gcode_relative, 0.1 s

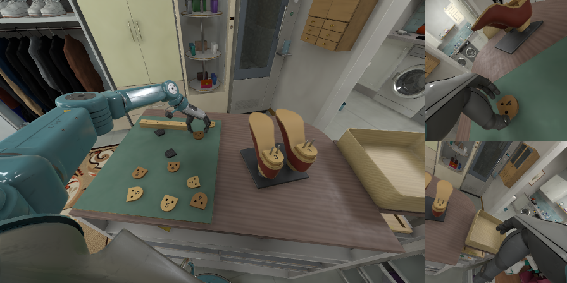R 420 -379 403, 0 0 -100, 100 0 0, 96, tips 15 -12 123, 21 106 124, 4 106 125. L 598 345 41, 0 0 -100, -59 80 0, 50, tips 15 -16 124, 24 -81 126, 6 -81 125. Base. Head 27 45. Camera 132 37 512, 64 32 -70, 45 -89 0

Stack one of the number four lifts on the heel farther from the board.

T2 G91 G1 X0.2 Y0.0 Z-5.0 A0.0 B0.0 C0.0 S55.0
